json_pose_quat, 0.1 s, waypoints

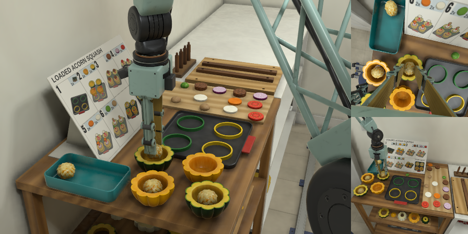R 290 -651 96, 0 0 -100, -35 -94 0, 41. Base. Camera 299 347 713, -6 -88 -48, -100 7 0
{"arm": {"position": [0.290, -0.651, 0.096], "rotation": [0.002, 0.984, -0.180, 0.001], "gripper": 0.041}, "base": [0.000, 0.000, 0.000]}

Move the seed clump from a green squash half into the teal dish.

{"arm": {"position": [0.311, -0.643, 0.126], "rotation": [0.001, 0.984, -0.179, 0.000], "gripper": 0.039}, "base": [0.000, 0.000, 0.001]}
